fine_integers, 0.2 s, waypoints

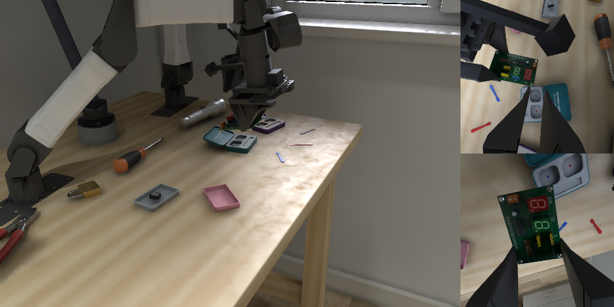R 415 10 98, 16 9 -98, 16 98 11, 59. L 339 79 149, 8 -66 -75, -96 17 -24, 20. Camera 733 -842 441, -36 83 -42, 92 39 -2
41483,1032,9841,2487,29753,1502,5899,33860,7910,14886,16085,-20945,8565,2002

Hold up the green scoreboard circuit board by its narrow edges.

41498,1065,9878,2528,29752,1504,4899,33866,7915,14882,16077,-20960,8554,2039
